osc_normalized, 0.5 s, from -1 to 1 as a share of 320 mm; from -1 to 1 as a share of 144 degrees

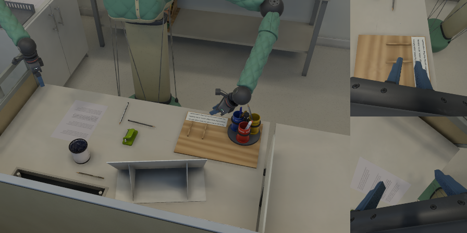R 563 -423 221, 0 0 -100, -78 -63 0, 110. L 616 525 164, -21 -61 -77, -95 32 0, 27. Base. Camera 1947 601 1519, -67 -14 -72, -17 98 -3

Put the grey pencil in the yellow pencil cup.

[0.000, -0.001, 0.000, 0.000, 0.000, 0.000, -1.00, 0.011, -0.423, -0.089, -0.005, 0.003, 0.024, 0.50, 0.000, 0.000, 0.000]
